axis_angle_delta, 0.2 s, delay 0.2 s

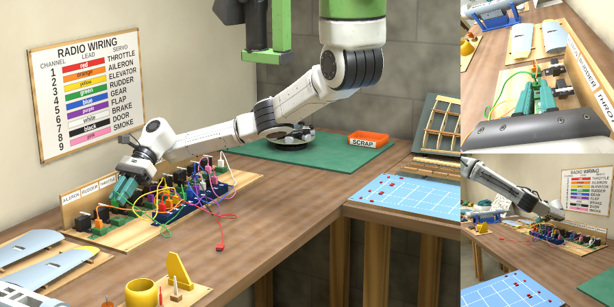R 912 186 78, -5 82 -57, 100 6 -1, 17. Base. Camera -406 1360 756, 59 -74 -31, -79 -61 -3

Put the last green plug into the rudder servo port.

position: -0.2 0.0 -0.8; rotation: 0.10 -1.00 0.00 3.0; gripper: 0.0
base: 0.0 0.0 0.0
